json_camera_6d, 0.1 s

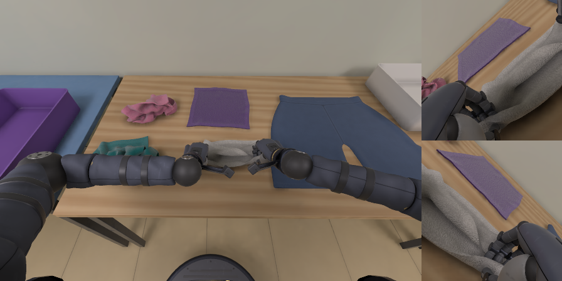R 175 68 683, -3 49 87, -19 -86 48, 12, tips 17 39 121, 21 64 124, 4 68 124, -13 65 122, -28 67 109. L -28 80 672, 1 49 87, -12 87 -48, 6, tips 17 -44 119, 21 -62 123, 4 -66 124, -13 -67 122, -28 -69 109. Base. Head 0 52. Camera 1393, 0 -62 -78
{"right": {"position": [0.175, 0.068, 0.683], "rotation": [-0.982, 0.149, -0.116, -0.187, -0.859, 0.476], "gripper": 0.012, "thumb": [0.017, 0.039, 0.121], "index": [0.021, 0.064, 0.124], "middle": [0.004, 0.068, 0.124], "ring": [-0.013, 0.065, 0.122], "little": [-0.028, 0.067, 0.109]}, "left": {"position": [-0.028, 0.080, 0.672], "rotation": [0.993, 0.097, -0.068, -0.118, 0.867, -0.485], "gripper": 0.006, "thumb": [0.017, -0.044, 0.119], "index": [0.021, -0.062, 0.123], "middle": [0.004, -0.066, 0.124], "ring": [-0.013, -0.067, 0.122], "little": [-0.028, -0.069, 0.109]}, "base": [0.000, 0.000, 0.000], "head": [-0.001, 0.902]}

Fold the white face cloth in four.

{"right": {"position": [0.176, 0.073, 0.684], "rotation": [-0.982, 0.150, -0.114, -0.186, -0.866, 0.465], "gripper": 0.007, "thumb": [0.016, 0.041, 0.121], "index": [0.021, 0.060, 0.124], "middle": [0.004, 0.064, 0.124], "ring": [-0.013, 0.062, 0.122], "little": [-0.028, 0.064, 0.109]}, "left": {"position": [-0.029, 0.081, 0.674], "rotation": [0.993, 0.098, -0.067, -0.118, 0.872, -0.475], "gripper": 0.000, "thumb": [0.017, -0.045, 0.120], "index": [0.021, -0.058, 0.122], "middle": [0.004, -0.062, 0.124], "ring": [-0.013, -0.062, 0.122], "little": [-0.028, -0.064, 0.109]}, "base": [0.000, 0.000, 0.000], "head": [-0.003, 0.901]}
